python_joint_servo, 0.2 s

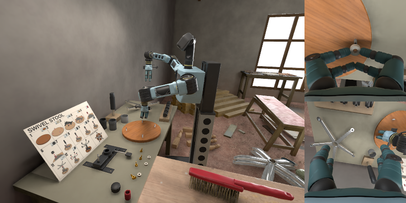R joints 147 70 -124 119 -65 99 136, 376 -290 389, 0 0 -100, 0 100 0, 112, tips 19 -66 131, 19 66 131, -19 66 131, -19 -66 131. L joints 75 2 -106 83 -103 73 -9, 384 -70 65, 0 0 -100, -7 -100 0, 15, tips 19 15 109, 19 -16 109, -19 -6 108, -19 6 108. Torso joints 652. Base. Camera 227 1143 670, 7 -94 -34, -100 -8 2
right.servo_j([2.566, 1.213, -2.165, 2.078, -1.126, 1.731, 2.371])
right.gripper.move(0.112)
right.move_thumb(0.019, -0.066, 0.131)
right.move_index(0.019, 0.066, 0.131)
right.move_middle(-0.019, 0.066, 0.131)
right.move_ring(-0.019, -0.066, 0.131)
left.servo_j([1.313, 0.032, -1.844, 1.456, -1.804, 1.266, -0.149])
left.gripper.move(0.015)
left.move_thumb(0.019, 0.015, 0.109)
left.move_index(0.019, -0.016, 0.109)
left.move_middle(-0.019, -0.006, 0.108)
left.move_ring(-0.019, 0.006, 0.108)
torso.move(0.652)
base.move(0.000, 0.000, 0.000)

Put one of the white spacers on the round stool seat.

left.servo_j([1.282, 0.014, -1.862, 1.403, -1.821, 1.236, -0.173])
left.gripper.move(0.000)
left.move_thumb(0.019, 0.013, 0.107)
left.move_index(0.019, -0.011, 0.106)
left.move_middle(-0.019, -0.003, 0.106)
left.move_ring(-0.019, 0.003, 0.106)
